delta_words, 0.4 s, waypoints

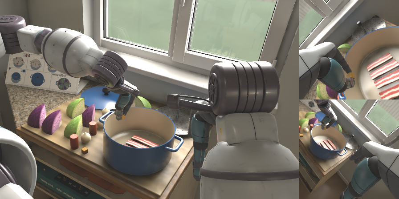R 143 378 462, 0 100 1, 11 -1 99, 119, tips 21 -14 152, 30 130 154, 6 130 154. L -62 511 811, -16 98 7, -42 0 -91, 5, tips 22 -40 153, 24 -76 155, 8 -54 89. Base. Camera 672, 4 48 88, 100 -9 0

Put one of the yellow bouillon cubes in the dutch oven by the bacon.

R up 1t500500500i500500500m500500500 L right 1 down 74 near 1 tipaway 0 close 3t500498500i500502499m500500500 B500500500
